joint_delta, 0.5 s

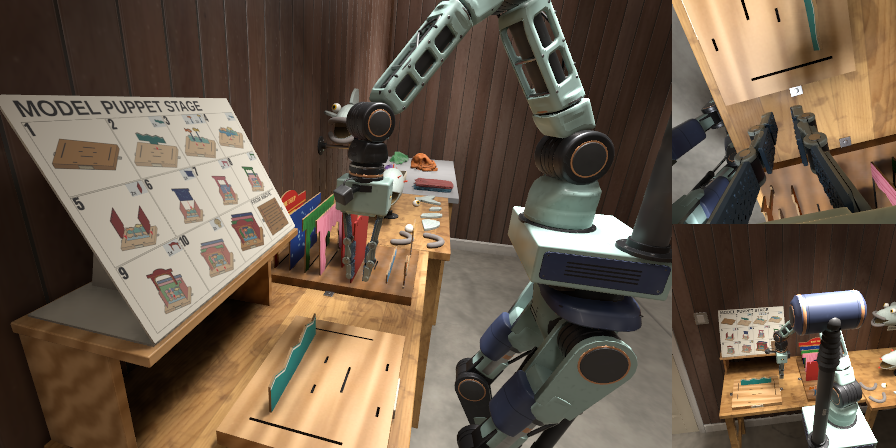R joints -17 28 15 113 -11 40 -51, 423 222 131, 2 1 -100, 100 -1 2, 20. Torso joints 400. Base. Camera 302 857 448, 25 -91 -33, -96 -27 3

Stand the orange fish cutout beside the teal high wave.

R634365507654542479355500
